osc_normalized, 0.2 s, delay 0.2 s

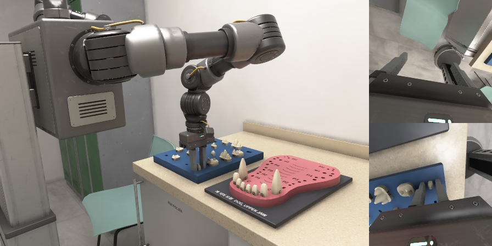R 372 -187 41, 0 0 -100, -100 6 0, 26. L 414 457 268, 0 0 -100, 0 -100 0, 110. Base. Camera -233 -853 400, 62 75 -23, 76 -65 -5

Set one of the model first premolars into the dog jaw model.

[0.000, 0.000, 0.000, 0.000, 0.000, 0.000, 1.00, 0.000, 0.000, 0.000, 0.000, 0.000, 0.000, -1.00, 0.000, 0.000, 0.000]
